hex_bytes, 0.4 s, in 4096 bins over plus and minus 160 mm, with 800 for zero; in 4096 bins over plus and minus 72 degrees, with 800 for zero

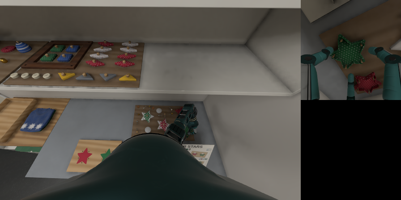R 311 840 289, 0 100 0, -58 0 82, 101, tips 0 -59 153, 51 30 153, -51 29 153. Base. Camera 897, 0 83 56, 100 0 0

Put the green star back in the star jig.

8017F88AC800800800503800800800800800800800800800800800800
